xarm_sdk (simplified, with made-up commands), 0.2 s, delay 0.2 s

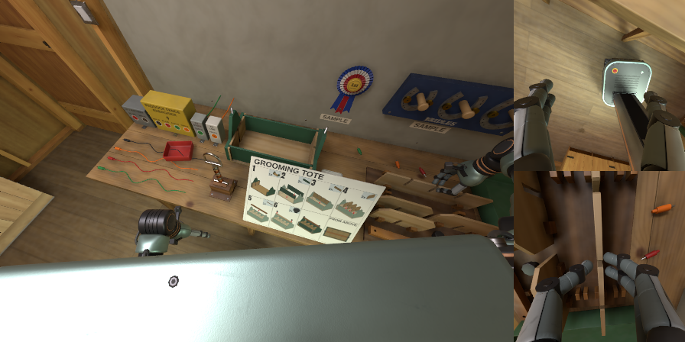R 365 -744 116, 5 -1 -100, 92 -38 5, 16, tips 0 -18 145, 12 14 147, -12 16 147. L 251 254 29, 0 0 -100, 0 -100 0, 126, tips 0 75 145, 12 -74 147, -12 -74 147. Base. Camera 117 -6 742, 50 -3 -87, -6 -100 0
right.set_servo_cartesian([365.0, -743.7, 116.4, 177.3, -0.3, 67.5])
right.set_gripper_position(105)
right.move_thumb(0.0, -17.6, 145.2)
right.move_index(11.5, 14.3, 147.0)
right.move_middle(-11.5, 15.9, 146.7)
left.set_servo_cartesian([250.6, 253.9, 29.0, -179.8, 0.0, 0.0])
left.set_gripper_position(850)
left.move_thumb(0.0, 75.1, 145.5)
left.move_index(11.5, -74.1, 146.5)
left.move_middle(-11.5, -74.1, 146.5)
base.move(0.0, 0.0, 0.0)

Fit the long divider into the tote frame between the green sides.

right.set_servo_cartesian([366.0, -743.3, 95.8, 177.2, 0.1, 67.5])
right.set_gripper_position(13)
right.move_thumb(0.0, -11.2, 145.2)
right.move_index(11.5, 5.2, 146.1)
right.move_middle(-11.5, 8.2, 146.8)
left.set_servo_cartesian([250.8, 254.0, 28.8, -179.8, 0.1, 0.0])
